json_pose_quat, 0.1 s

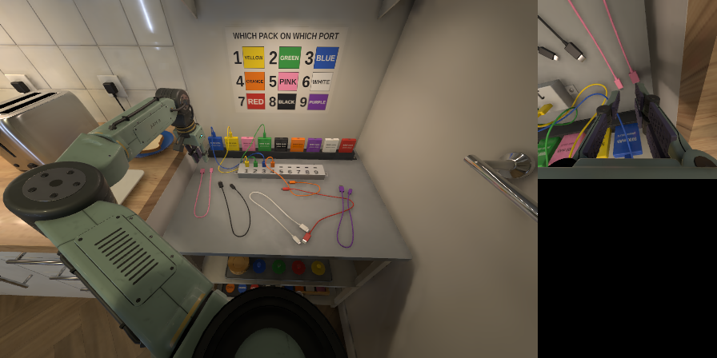R 812 279 84, 19 -2 -98, 25 97 3, 24. Base. Head 1 45. Camera 238 1 529, 71 1 -70, 1 -100 0
{"arm": {"position": [0.812, 0.279, 0.084], "rotation": [0.098, 0.129, 0.987, 0.003], "gripper": 0.024}, "base": [0.000, 0.000, 0.000], "head": [0.010, 0.777]}

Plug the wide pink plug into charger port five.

{"arm": {"position": [0.823, 0.285, 0.075], "rotation": [0.056, 0.030, 0.998, 0.000]}, "head": [0.008, 0.778]}
